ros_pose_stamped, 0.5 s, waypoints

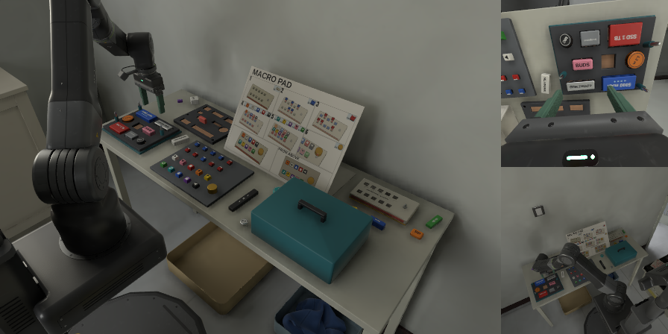R 502 380 113, 0 0 -100, -3 100 0, 86. Base. Camera -117 -685 759, 57 54 -62, 68 -73 -1
pose: {position: {x: 0.5023, y: 0.3797, z: 0.1130}, orientation: {x: -0.014, y: 1.000, z: -0.001, w: 0.000}}
gripper: {position: 0.0859}
base: {forward: 0.0000, left: 0.0000, turn_left: 0.000}

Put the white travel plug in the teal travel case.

pose: {position: {x: 0.5026, y: 0.3839, z: 0.1105}, orientation: {x: -0.009, y: 1.000, z: 0.001, w: -0.001}}
base: {forward: 0.0035, left: 0.1126, turn_left: 0.002}
